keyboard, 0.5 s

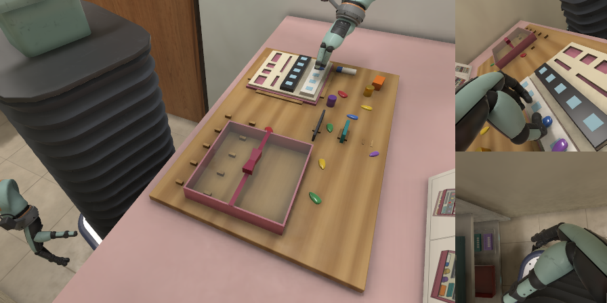R -426 704 312, 88 47 -3, -44 80 -41, 81, tips 13 -10 103, 18 89 104, 3 90 105. L 223 399 653, -17 98 8, 46 1 89, 10, tips 14 -23 91, 14 -55 92, 5 -36 62. Base. Camera 1255, -2 74 67, 100 2 0

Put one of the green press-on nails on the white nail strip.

L> a1 r7 x1 thumb -1 -1 -1
